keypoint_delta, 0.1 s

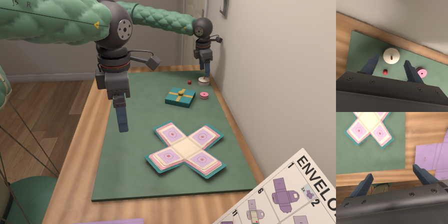R -114 339 468, 0 100 0, 21 0 -98, 110. L 180 504 1041, 14 99 3, 20 0 -98, 70. Base. Camera 586, 0 59 81, 100 0 0

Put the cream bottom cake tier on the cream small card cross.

R500500500 L499512500501500500501500500 B500500500
